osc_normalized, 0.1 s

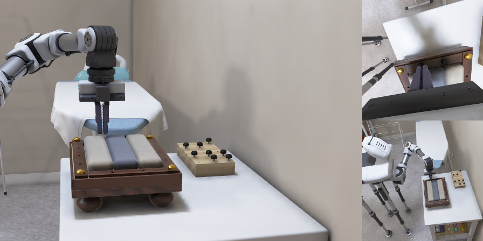R 553 -2 114, 1 0 -100, 100 0 1, 3. Base. Camera 464 -1185 384, 24 95 -20, 97 -24 2

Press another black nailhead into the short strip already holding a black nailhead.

[0.075, 0.018, 0.026, 0.000, 0.000, 0.000, 0.53, 0.000, 0.000, 0.000]
